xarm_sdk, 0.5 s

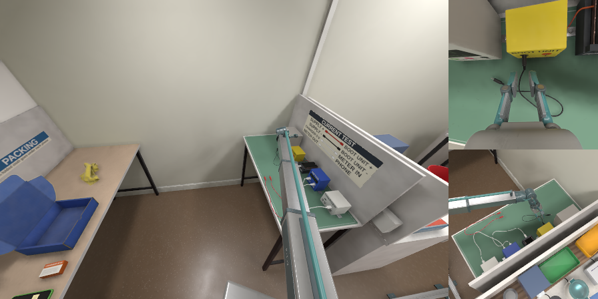R 1126 -20 93, 34 -37 -87, -89 -42 -17, 22. Base. Camera 37 195 877, 74 23 -63, 29 -96 0
arm.set_servo_cartesian([1126.2, -19.6, 93.5, -168.6, -28.0, -70.2])
arm.set_gripper_position(194)
base.move(0.0, 0.0, 0.0)

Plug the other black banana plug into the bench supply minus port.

arm.set_servo_cartesian([1126.1, -19.8, 93.3, -168.6, -28.0, -70.2])
base.move(15.7, -35.4, 2.2)
